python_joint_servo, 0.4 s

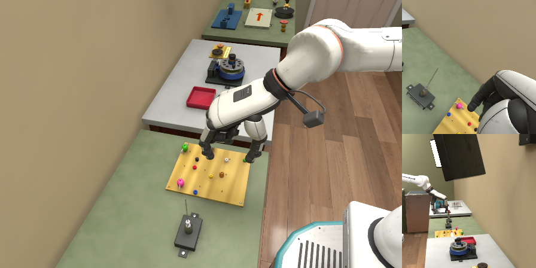R joints 2 -16 118 1 50 -37, 533 43 907, 0 0 -100, 97 25 0, 47, tips 21 19 177, 21 113 178, 9 62 105, -14 57 94, -30 56 85. Torso joints 277. Camera 446 438 1373, 27 -66 -70, -93 -36 -1
arm.servo_j([0.030, -0.278, 2.063, 0.016, 0.872, -0.642])
arm.gripper.move(0.047)
arm.move_thumb(0.021, 0.019, 0.177)
arm.move_index(0.021, 0.113, 0.178)
arm.move_middle(0.009, 0.062, 0.105)
arm.move_ring(-0.014, 0.057, 0.094)
arm.move_little(-0.030, 0.056, 0.085)
torso.move(0.277)

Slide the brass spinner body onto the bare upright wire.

arm.servo_j([0.030, -0.280, 2.049, 0.007, 0.890, -0.641])
arm.move_index(0.021, 0.114, 0.178)
arm.move_little(-0.030, 0.055, 0.084)
torso.move(0.232)
